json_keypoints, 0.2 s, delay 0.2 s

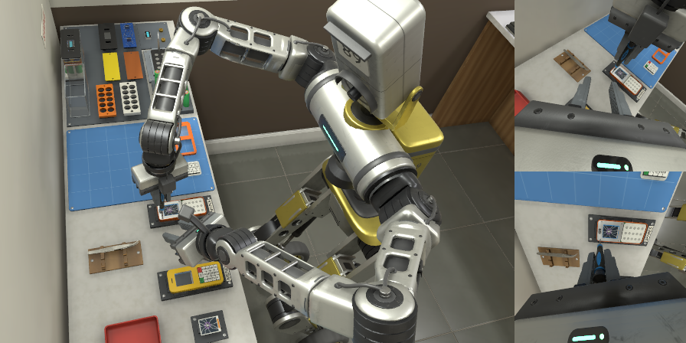R 467 -71 108, 1 0 -100, -98 -22 -1, 16. L 460 42 139, 37 -67 -64, -88 -48 0, 34. Base. Camera 572 534 1006, -30 -54 -78, -93 34 12
{"right": {"points": [466.3, -71.2, 227.6, 484.3, -67.4, 107.7, 449.5, -75.1, 107.5]}, "left": {"points": [416.2, 122.8, 216.6, 436.8, 29.4, 139.3, 484.2, 55.5, 139.3]}, "base": [0.0, 0.0, 0.000]}

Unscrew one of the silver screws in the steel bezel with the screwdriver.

{"right": {"points": [465.7, -73.0, 225.6, 469.4, -63.3, 105.6, 461.9, -82.1, 105.6]}, "left": {"points": [416.5, 122.6, 216.2, 437.0, 29.1, 138.9, 484.5, 55.3, 138.9]}}
